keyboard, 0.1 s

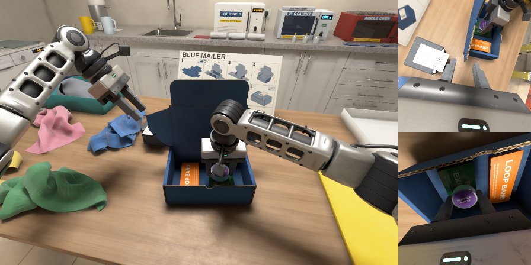R 61 423 383, 0 99 17, -100 0 -1, 54. L -167 267 458, 57 82 0, 0 0 -100, 39. Base. Camera 1271, 0 59 80, 100 0 0

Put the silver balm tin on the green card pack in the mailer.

R> f5 x5
